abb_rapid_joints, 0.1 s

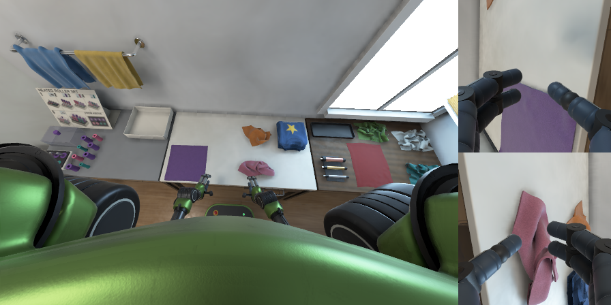R joints -25 -34 99 7 -51 10, 316 -116 888, 77 25 -59, 61 0 79, 26, tips 0 -22 145, 12 21 147, -12 21 147. L joints -7 -34 99 13 -53 -11, 317 146 886, 76 -27 -59, -62 0 -79, 26, tips 0 22 145, 12 -21 147, -12 -21 146. Torso joints 843. Base. Head 3 66. Camera 88 1 1826, 41 2 -91, 5 -100 0
T_ROB_R: MoveAbsJ [-24.5,-33.6,99.1,7.0,-50.8,10.1], vmax, fine, tool0;
T_ROB_R: g_MoveTo 26.3;
T_ROB_R: Set_thumb [0.0,-22.3,145.4];
T_ROB_R: Set_index [11.5,21.2,146.6];
T_ROB_R: Set_middle [-11.5,21.1,146.7];
T_ROB_L: MoveAbsJ [-7.0,-34.4,99.1,13.0,-53.2,-11.2], vmax, fine, tool0;
T_ROB_L: g_MoveTo 26.4;
T_ROB_L: Set_thumb [0.0,22.3,145.4];
T_ROB_L: Set_index [11.5,-21.2,146.7];
T_ROB_L: Set_middle [-11.5,-21.2,146.2];
Set_torso [843.1];
Set_base [0.0,0.0,0.0];
Set_head [2.8,65.9];

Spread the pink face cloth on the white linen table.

T_ROB_R: MoveAbsJ [-24.8,-33.6,99.2,6.9,-50.8,10.4], vmax, fine, tool0;
T_ROB_R: g_MoveTo 25.9;
T_ROB_R: Set_thumb [0.0,-22.0,145.3];
T_ROB_R: Set_index [11.5,21.7,146.7];
T_ROB_R: Set_middle [-11.5,20.8,146.6];
T_ROB_L: MoveAbsJ [-6.8,-34.4,99.1,13.1,-53.2,-11.4], vmax, fine, tool0;
T_ROB_L: Set_thumb [0.0,22.4,145.3];
T_ROB_L: Set_index [11.5,-21.7,146.8];
T_ROB_L: Set_middle [-11.5,-21.7,146.2];
Set_base [2.4,-53.5,-0.1];
